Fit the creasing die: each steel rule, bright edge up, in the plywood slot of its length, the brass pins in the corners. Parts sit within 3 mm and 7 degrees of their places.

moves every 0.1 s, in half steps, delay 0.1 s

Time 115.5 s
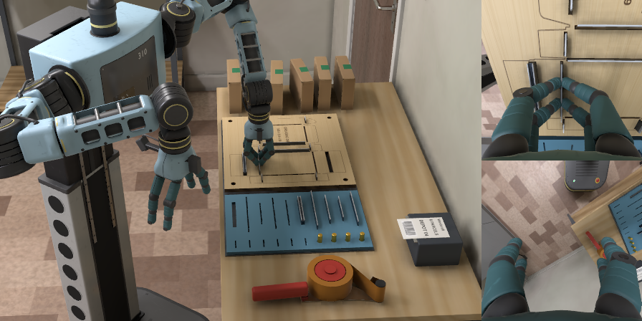C535 R466721532500600500554500584111t519434631i519566631m481566631r481434631e391677519 L508804690500600500600500503000t519506630i519494630m481494630r481506630e489698744

hold
L498500501t500490495i500517491m500517491r500483491
L498502501t500496498i500506497m500506497r500494497
Lt500501500i500499500m500499500r500501500
L498498501t500503500i500497500m500497500r500503500
L498484501t500505500i500495500m500495500r500505500
L500470496t500510500i500490500m500490500r500510500
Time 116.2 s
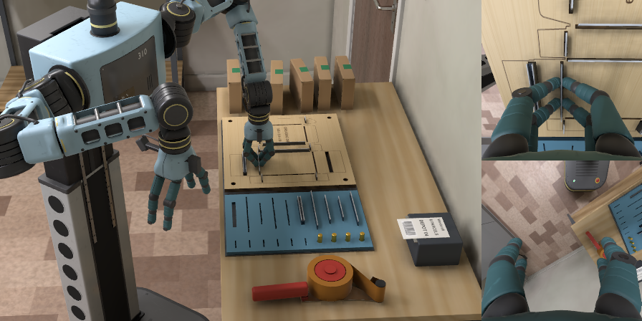C535 R466721532500600500554500584111t519434631i519566631m481566631r481434631e391677518 L508805690500600500600500503000t519508630i519491630m481491631r481508631e489699744

L509460475t500509501
L523460450t500506501i500494501m500494501
L539470419
L550482397
L555492385
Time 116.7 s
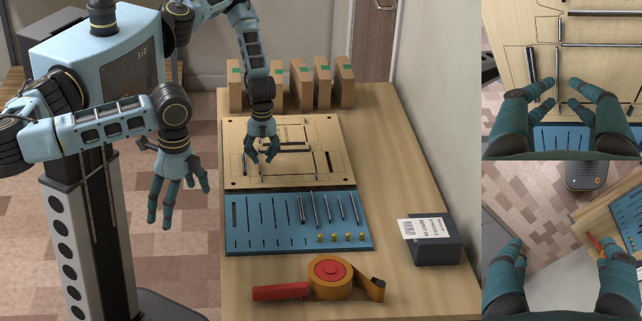C535 R465720532500600500554500584111t519434631i519566631m481566631r481434631e391677519 L510799685500600500600500503019t519518631i519482631m481483631r481517631e491699742

L557496380e597520405
L556498378
L556498378
L558496377
L557498380
